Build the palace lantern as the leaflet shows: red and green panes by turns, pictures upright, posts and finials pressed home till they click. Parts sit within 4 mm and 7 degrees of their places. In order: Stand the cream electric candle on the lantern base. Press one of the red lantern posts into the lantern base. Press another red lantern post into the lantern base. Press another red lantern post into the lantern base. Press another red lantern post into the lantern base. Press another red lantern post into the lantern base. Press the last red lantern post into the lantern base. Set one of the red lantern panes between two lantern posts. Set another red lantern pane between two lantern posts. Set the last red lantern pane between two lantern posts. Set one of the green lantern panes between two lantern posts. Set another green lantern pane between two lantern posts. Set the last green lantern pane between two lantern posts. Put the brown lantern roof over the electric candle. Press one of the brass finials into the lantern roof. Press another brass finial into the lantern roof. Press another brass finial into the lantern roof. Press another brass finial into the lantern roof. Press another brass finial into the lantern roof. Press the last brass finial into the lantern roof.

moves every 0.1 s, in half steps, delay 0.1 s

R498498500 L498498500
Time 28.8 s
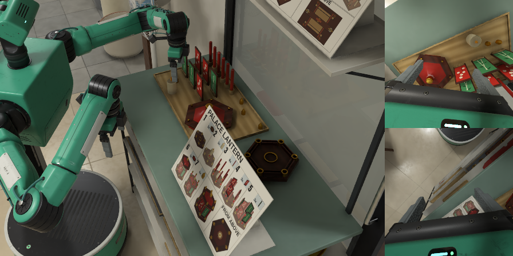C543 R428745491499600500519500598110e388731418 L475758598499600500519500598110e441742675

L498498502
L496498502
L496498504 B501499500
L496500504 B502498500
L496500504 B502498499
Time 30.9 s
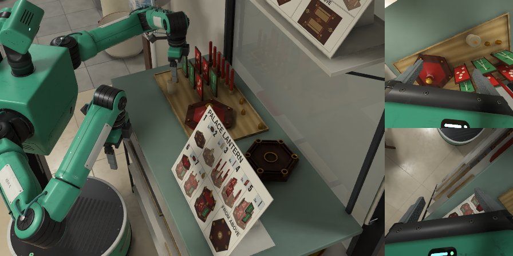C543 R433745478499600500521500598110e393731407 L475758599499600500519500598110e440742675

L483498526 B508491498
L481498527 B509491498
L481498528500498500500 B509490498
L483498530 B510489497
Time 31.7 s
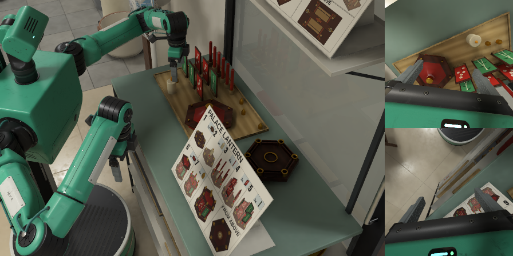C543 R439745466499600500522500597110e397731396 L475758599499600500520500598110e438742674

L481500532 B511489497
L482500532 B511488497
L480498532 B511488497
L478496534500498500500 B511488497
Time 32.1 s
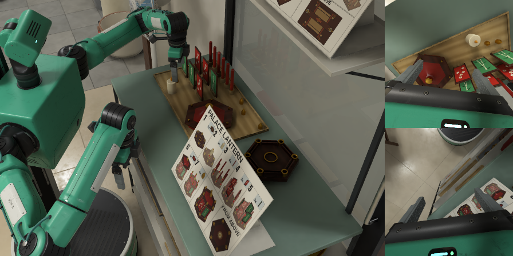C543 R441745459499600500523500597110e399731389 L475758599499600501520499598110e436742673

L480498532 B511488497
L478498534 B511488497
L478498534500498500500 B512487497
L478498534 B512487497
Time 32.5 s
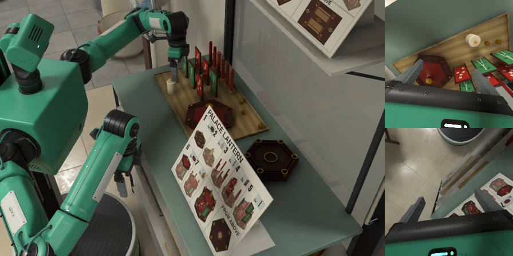C543 R444745452499600500524500597110e401731382 L475758599499600500520500598110e433742672

L480498534 B512488497
L478498536 B511488497
L478498536500498500500 B511487497
L476498534 B512487497
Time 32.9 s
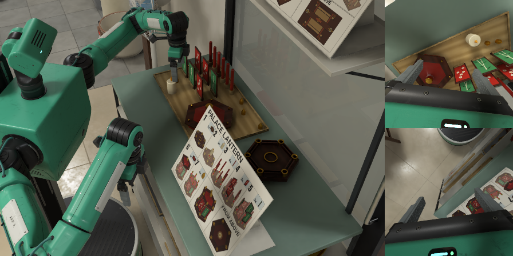C543 R447745445499600500525500597110e403731375 L475758599499600500520500598110e429741670

L478498532 B512487497
L480498534 B512487497
L479498534500498500500 B512488498
L477498536 B512488497
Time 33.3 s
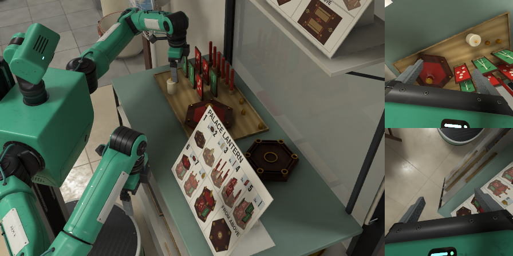C543 R450745437499600500526500597110e406731368 L475758599499600500520500598110e424741667

L479498536 B512487497
L479498534 B512487497
L479498533502498500500 B511487497
L479498533 B511488497
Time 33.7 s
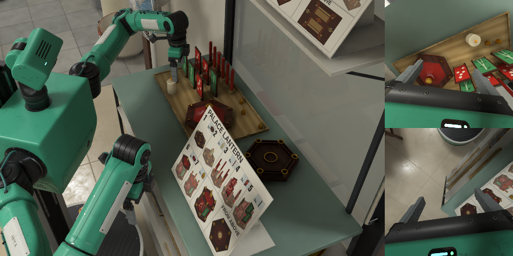C543 R453745429499600500527500596110e408731361 L475758599499600500520500598110e418739663

L479498535 B511488497
L481498533 B511488497
L479498533500498500500 B511488498
L481496529e464502507 B511489498
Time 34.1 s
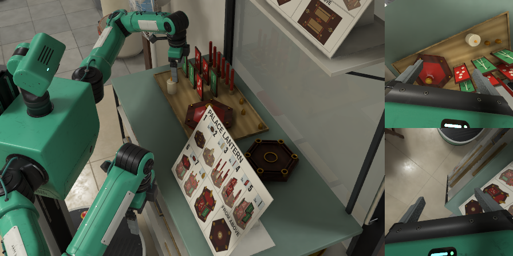C543 R456745422499600500528500596110e410731354 L475758599499600500520500598110e413738658

L481498529e468504505 B510489497
L481498531 B510489497
L479498531500498500500 B510489498
L481498529 B510489498
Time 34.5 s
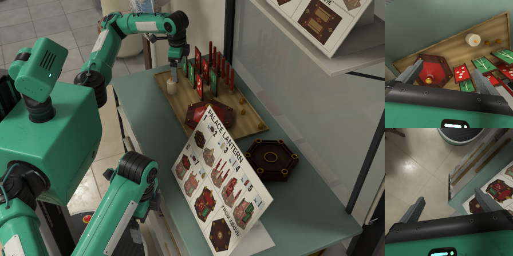C543 R458745415499600500528500596110e412731347 L475758599499600500520500598110e408738653

L483498527 B510490497
L483498525 B509490497
L483498527 B509491498
L483496525502498500500 B509491498
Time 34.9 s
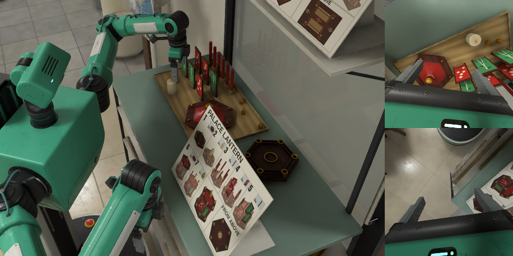C543 R460745409499600500529500596110e414731341 L475758599499600500520500598110e404737648

L483498525 B508491498
L485498523 B508491498
L485496521 B508492498
L485498521 B507492498
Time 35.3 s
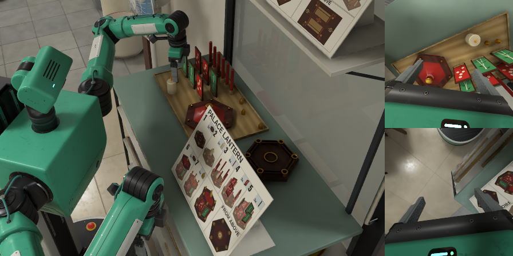C543 R462745404499600500530500595110e415731336 L475758599499600501520500598110e401737643

L487500519 B507493498
L487498519500498500500 B506493499
L489498519 B506493499
L487498517 B506494498
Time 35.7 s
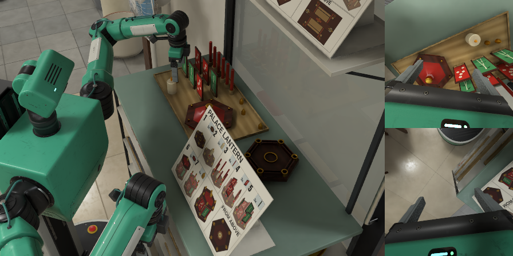C543 R463745399499600500530500595110e416731332 L475758599499600500520500598110e399737638

L489498513 B505495498
L491498513 B505495499
L489498513 B505495499
L491498511 B504495499
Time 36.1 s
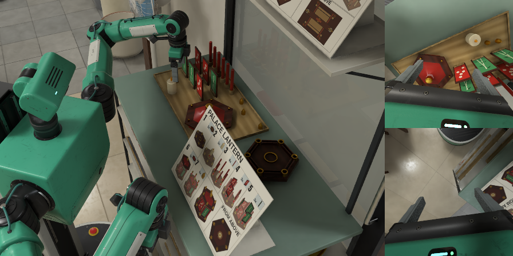C543 R465745396499600500531500595110e417731329 L475758599499600500520500598110e397737635

L493498509 B503496499
L491498509 B503497499
L493498509e496506500 B503497499
L494498506500498500500e500506500 B502497500
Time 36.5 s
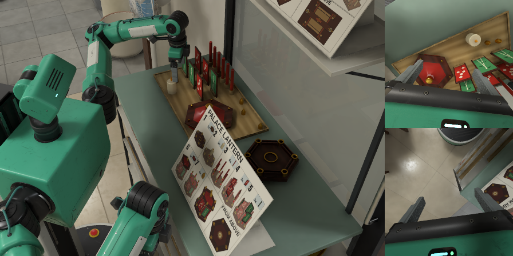C543 R465745394499600500531500595110e418731326 L475758599499600500520500598110e396737632

L496498504 B502498500
hold
L496498502 B501499500
hold
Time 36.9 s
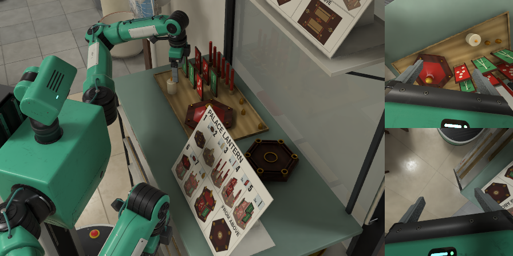C543 R466745392499600500531500595110e418731325 L476758599499600500520500598110e396738631

hold
hold
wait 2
R498494498
R498490498e500492500 Le498492500
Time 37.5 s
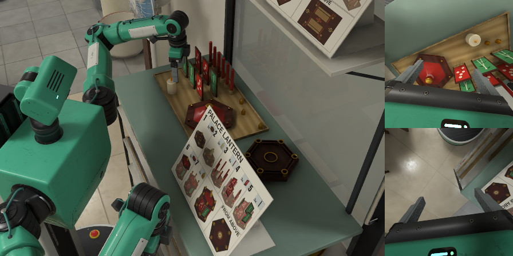C543 R466745392499600500531500595110e418731325 L475758599499600500519500598110e396738631

R498486500e500488500 Le496484500
R496484500e500484500 Le494482498
R496480498e500482500 Le494482498
R498476498e500478500 L498500500e494478500
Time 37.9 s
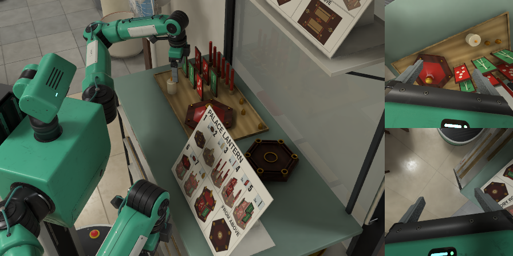C543 R466742393499600500531500595110e418728325 L475758599499600500519500598110e395735630

R498474498e500474500 Le492474499
R498472498e500472500 Le490472499
R496466498e502470500 Le490470499
R496464500e502466500 L498498498e490464499
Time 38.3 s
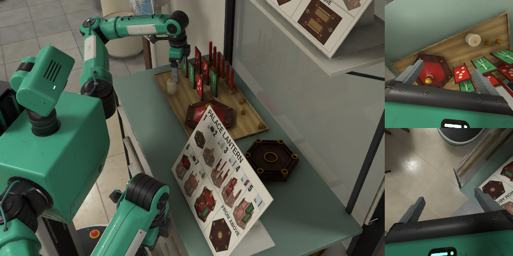C543 R466736392499600500531500595110e418723325 L475758599499600501519500598110e392730630

R498464500e500462500 Le492460499
R498462498e500462500 Le492460499
R498456498e500460500 Le492460499
R496454498e502460502 Le494460498
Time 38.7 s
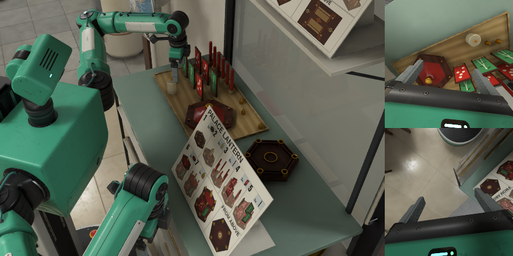C543 R466728392499600500531500595110e418715325 L475758599499600500519500598110e390722630

R496456498e502462502 Le496462498
R498456500e502460502 Le498464500
R498456500e502460502 Le498462500
R498460498e502462500 Le498462500
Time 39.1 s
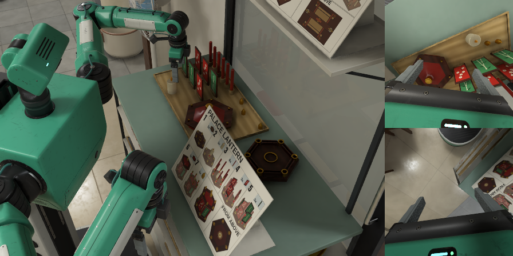C543 R466718392499600500531500595110e418706325 L475758599499600500519500598110e389713629

R498460498e500462500 Le500460500
R498460498e500460500 Le500460500
R496460498e500462500 Le502460500
R496460498e500462500 Le502460500
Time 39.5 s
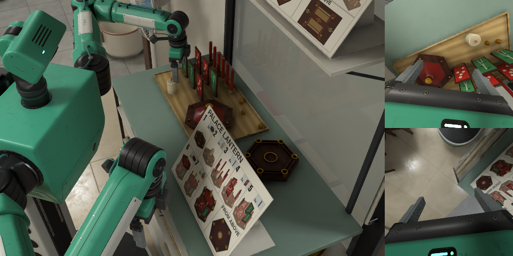C543 R466709392499600500531500595110e419697325 L475758599499600500519500598110e388704629

R498460498e502462500 Le504462502
R498462500e500462500 L498496498e506460502
R496462500e500464500 Le506462502
R496464498e500466500 Le506466502
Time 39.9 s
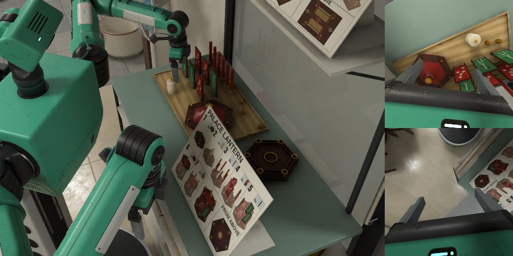C543 R466701392499600500531500595110e418688325 L475758599499600501519500598110e388696629

R498466498e500466500 Le508466501
R498470498e500468500 Le508464501
R496472498e500472498 Le508466501
R496476498e500474498 Le508470501
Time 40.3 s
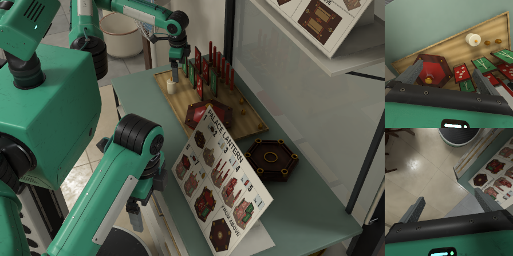C543 R466694392499600500531500595110e418681325 L475758599499600501519500598110e389688630

R496480498e500480500
R496484498e500486500 Le506486502
R498486500e502488502 L498496500
R498490500
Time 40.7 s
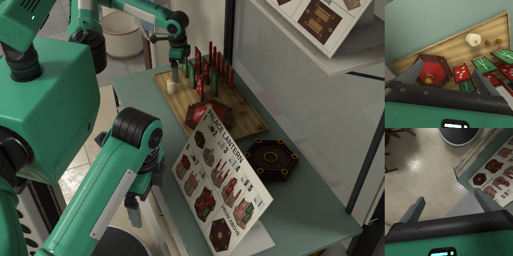C543 R466690392499600500531500595110e418676325 L475758599499600501519500598110e390683630

L498496498e506496500
Re500498500 Le504492500
hold
hold
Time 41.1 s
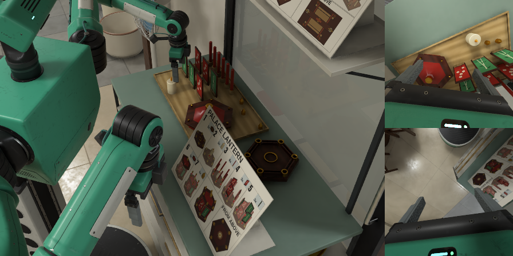C543 R466689392499600500531500595110e418675325 L475758599499600501519500598110e391682630

R496498498
hold
E511501
E537502
E571503
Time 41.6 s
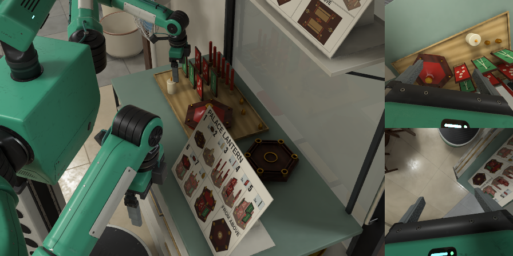C543 R466689392499600500531500595110e418675325 L475758599499600501519500598110e391681630

E601504
E620505
E624506
E612505
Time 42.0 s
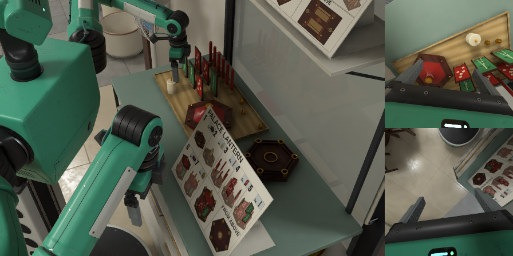C543 R466689392499600500531500595110e418675325 L475758599499600501519500598110e391681630

E585504
E550502
hold
hold
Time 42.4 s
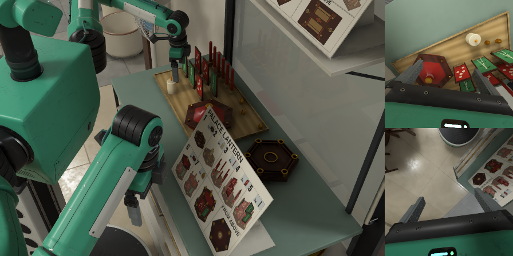C543 R466689392499600500531500595110e418675325 L475758599499600501519500598110e391681630

hold
hold
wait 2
L497478500
L496460502500498500500
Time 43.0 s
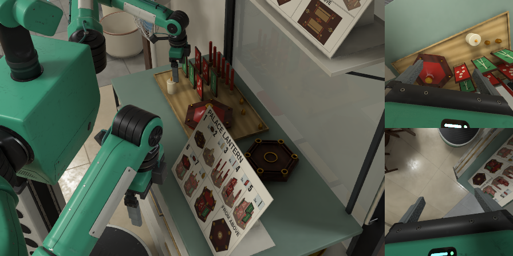C543 R466689392499600500531500595110e418675325 L475758599499600501519500598110e391681630

L492454512500490500500
L487458526500482500475
L480476542500474500500e469504493
L476500555500468500460e467506491
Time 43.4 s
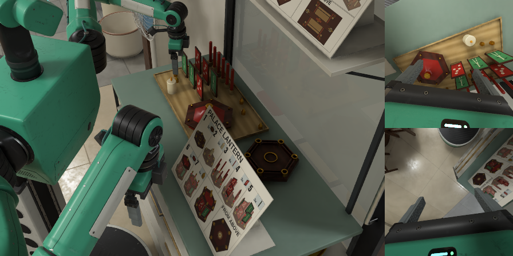C543 R466689392499600500531500595110e418675325 L474749602499600500512500599102e387680629

L478530553500468500500e470500494
L478554547500468500500e480500495
L477572542501466499500e490504496
L477580536501468499500e491512497
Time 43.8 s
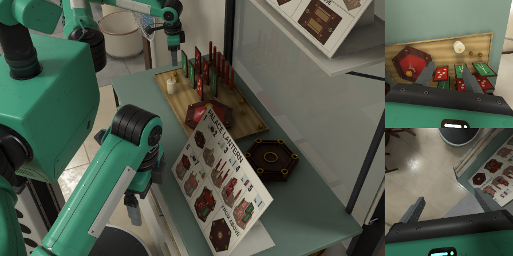C543 R466689392499600500531500595110e418674325 L470755613499600500488500599062e380681627

L477578533501470499500e496514499
L480570530500472500500
L486552517500482500500
L493536504
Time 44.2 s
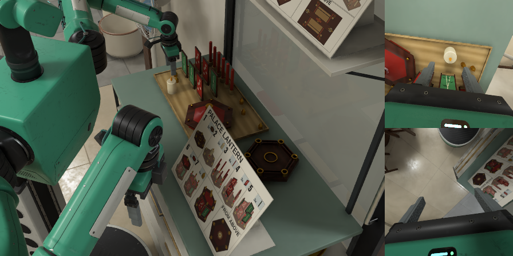C543 R466689392499600500531500595110e418675325 L465773621499600500465500594062e379684627

L497518500
hold
hold
hold
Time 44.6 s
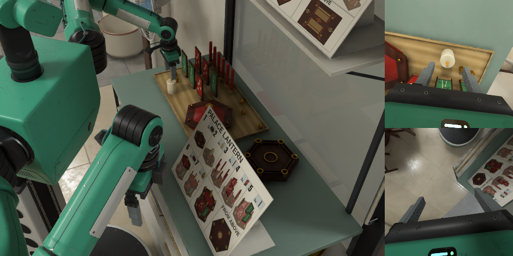C543 R466689392499600500531500595110e418675325 L465778622499600500462499593062e381684627

hold
hold
L497496497
L496496496
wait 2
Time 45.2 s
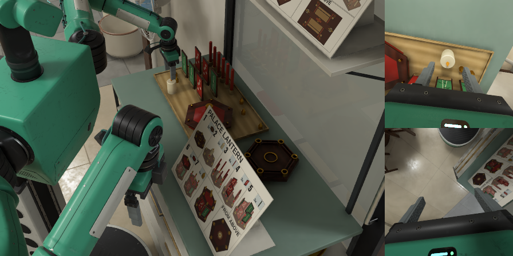C543 R466689392499600500531500595110e418675325 L464778621499600500463499593062e380684627

hold
L501516499
L503534497
L501548499
L500554500e526516508
